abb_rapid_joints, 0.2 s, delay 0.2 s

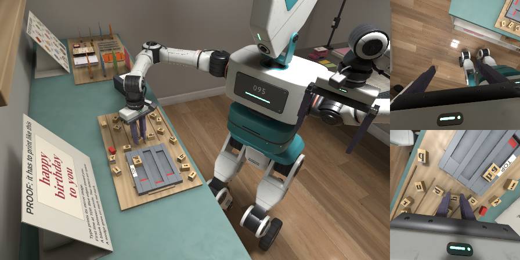R joints 87 71 -86 109 -91 92 -52, 420 -357 44, 0 0 -100, 100 1 0, 29. L joints 150 58 -100 112 -43 115 -118, 280 265 335, 0 0 -100, 0 -100 0, 128. Torso joints 274. Base. Camera 928 330 779, -61 -48 -63, -64 76 5
T_ROB_R: MoveAbsJ [87.3,70.6,-86.0,109.0,-90.5,91.6,-52.4], vmax, fine, tool0;
T_ROB_R: g_MoveTo 28.8;
T_ROB_L: MoveAbsJ [150.3,57.9,-100.0,111.8,-42.9,114.8,-118.1], vmax, fine, tool0;
T_ROB_L: g_MoveTo 128.0;
Set_torso [273.6];
Set_base [0.0,0.0,0.0];

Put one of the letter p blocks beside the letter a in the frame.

T_ROB_R: MoveAbsJ [91.9,63.4,-85.0,104.2,-87.4,96.4,-43.3], vmax, fine, tool0;
T_ROB_R: g_MoveTo 0.8;
T_ROB_L: MoveAbsJ [150.1,58.1,-100.1,112.1,-43.0,114.6,-118.1], vmax, fine, tool0;
Set_torso [275.6];
Set_base [-0.2,0.0,0.0];
